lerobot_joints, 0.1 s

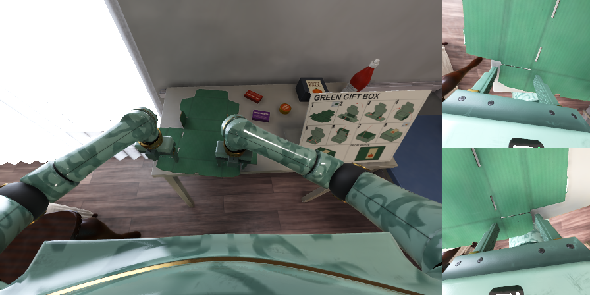R joints 45 17 -65 100 82 -121 116, 401 -44 22, 1 3 -100, -13 -99 -3, 76. L joints 40 38 -52 104 85 -113 79, 432 201 22, 0 -4 -100, -13 -99 3, 76. Torso joints 295. Base. Camera 150 -1 583, 50 -1 -87, -2 -100 0
{"right_j1.pos": 45.1, "right_j2.pos": 16.7, "right_j3.pos": -64.9, "right_j4.pos": 99.7, "right_j5.pos": 81.6, "right_j6.pos": -121.1, "right_j7.pos": 115.7, "right_grip.pos": 69, "left_j1.pos": 40.2, "left_j2.pos": 37.5, "left_j3.pos": -52.4, "left_j4.pos": 104.0, "left_j5.pos": 85.2, "left_j6.pos": -113.0, "left_j7.pos": 79.1, "left_grip.pos": 69, "t1.pos": 294.9, "forward.pos": 0.0, "left.pos": 0.0, "turn_left.pos": 0.0}

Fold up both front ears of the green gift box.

{"right_j1.pos": 43.8, "right_j2.pos": 16.2, "right_j3.pos": -65.3, "right_j4.pos": 98.4, "right_j5.pos": 79.0, "right_j6.pos": -118.9, "right_j7.pos": 114.0, "right_grip.pos": 69, "left_j1.pos": 39.0, "left_j2.pos": 36.8, "left_j3.pos": -52.8, "left_j4.pos": 103.3, "left_j5.pos": 82.9, "left_j6.pos": -111.4, "left_j7.pos": 78.3, "left_grip.pos": 69, "t1.pos": 294.9, "forward.pos": 0.0, "left.pos": 0.0, "turn_left.pos": 0.0}
